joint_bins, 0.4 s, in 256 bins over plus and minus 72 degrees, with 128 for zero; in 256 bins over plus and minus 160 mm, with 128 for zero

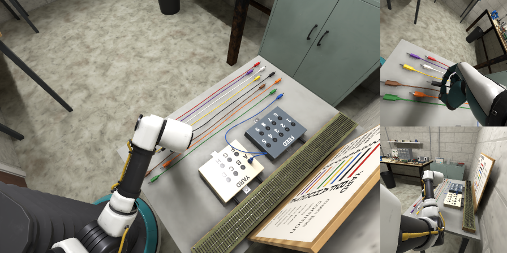R joints 21 16 97 39 -97 -40, 485 -258 61, -10 -9 -99, 64 76 -13, 0, tips 17 38 106, 21 53 108, 7 45 63, -10 43 56, -22 42 51. Torso joints 428. Base. Camera 292 -471 694, 40 25 -88, 45 -89 -5

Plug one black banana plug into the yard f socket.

118 115 142 80 148 125 0 128 131 126 129 125 126 128 128 128 128 128 128 128 128 128 128 128 128 128
